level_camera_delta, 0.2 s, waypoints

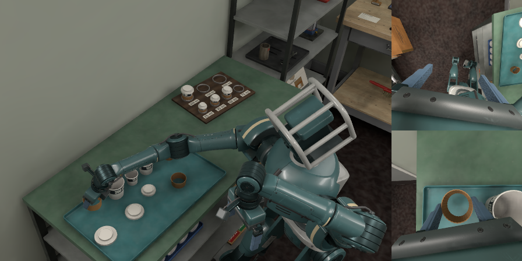R -369 1352 1076, -38 90 20, 47 0 88, 67. L 150 994 698, 0 100 0, -44 0 90, 110. Base. Camera 1422, 2 67 74, 100 -2 0

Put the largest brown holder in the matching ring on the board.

R502475504500500500499 L500500500 B500500500
